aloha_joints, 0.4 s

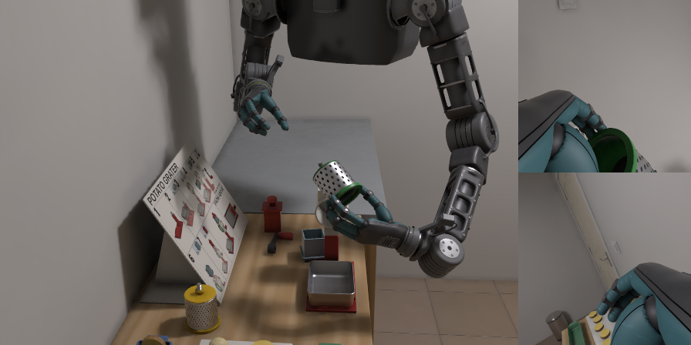R joints -11 22 -36 140 0 -46 75, 382 31 375, 22 84 -50, 97 -16 16, 46, tips 15 17 125, 24 78 126, 6 78 125, -10 40 66. L joints -6 21 1 71 143 -84 -8, 410 243 264, -22 -83 52, -97 25 0, 70, tips 15 -8 125, 21 -92 125, 4 -93 125, -13 -87 122. Torso joints 593. Base. Camera 1344 772 749, -72 -59 -37, -62 78 -5
[-0.097, 0.369, 0.017, 1.240, 2.494, -1.466, -0.144, 0.73, 0.015, -0.008, 0.125, 0.021, -0.092, 0.125, 0.004, -0.093, 0.125, -0.013, -0.087, 0.122, -0.188, 0.385, -0.634, 2.440, -0.007, -0.803, 1.310, 0.48, 0.015, 0.017, 0.125, 0.024, 0.078, 0.126, 0.006, 0.078, 0.125, -0.010, 0.040, 0.066, 0.593, 0.000, 0.000, 0.000]

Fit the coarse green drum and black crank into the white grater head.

[-0.095, 0.372, 0.011, 1.238, 2.499, -1.465, -0.148, 0.57, 0.017, -0.043, 0.118, 0.020, -0.072, 0.125, 0.004, -0.083, 0.124, -0.012, -0.082, 0.122, -0.189, 0.387, -0.635, 2.436, -0.009, -0.797, 1.313, 0.53, 0.015, 0.014, 0.124, 0.024, 0.079, 0.126, 0.006, 0.080, 0.126, -0.010, 0.041, 0.066, 0.599, 0.000, 0.000, 0.000]
